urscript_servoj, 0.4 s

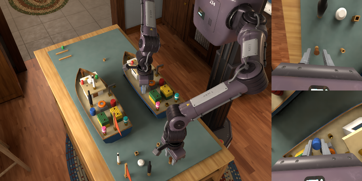R joints 99 -8 -118 71 -64 17 13, 485 81 108, 0 0 -100, -38 -93 0, 27. L joints 94 56 -124 71 -61 12 -65, 513 452 52, 0 0 -100, 13 -99 0, 38. Torso joints 823. Base. Camera 853 929 1135, -24 -62 -75, -93 37 -1
servoj([1.7204, -0.1463, -2.0616, 1.2333, -1.1238, 0.3036, 0.2277]) # right
rq_move(194) # right
servoj([1.6438, 0.9801, -2.1725, 1.2430, -1.0620, 0.2051, -1.1355]) # left
rq_move(167) # left
set_torso([0.823])
set_base([0.000, 0.000, 0.0000])

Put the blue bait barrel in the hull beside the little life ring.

servoj([1.7024, -0.1530, -2.0719, 1.2198, -1.1130, 0.2949, 0.2242]) # right
rq_move(212) # right
servoj([1.6314, 0.9756, -2.1718, 1.2362, -1.0499, 0.2043, -1.1346]) # left
set_base([0.000, 0.000, -0.0001])
